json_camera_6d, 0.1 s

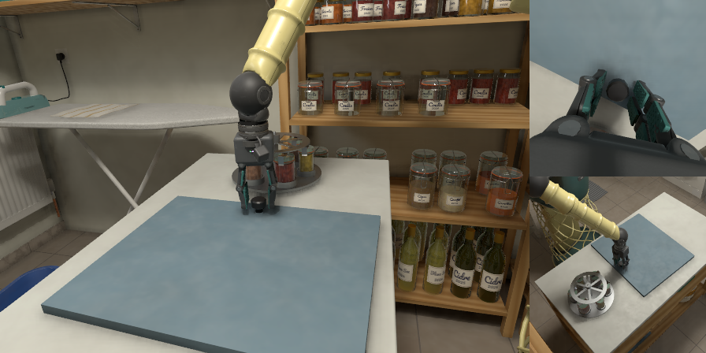R -15 46 848, 6 93 37, -100 3 9, 47. Base. Camera 410, -6 -93 -37
{"arm": {"position": [-0.015, 0.046, 0.848], "rotation": [-0.072, 0.377, -0.923, -0.996, 0.026, 0.088], "gripper": 0.047}, "base": [0.000, 0.000, 0.000]}

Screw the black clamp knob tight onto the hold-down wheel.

{"arm": {"position": [-0.014, 0.050, 0.849], "rotation": [-0.072, 0.376, -0.924, -0.996, 0.024, 0.088], "gripper": 0.047}, "base": [0.000, 0.000, 0.000]}
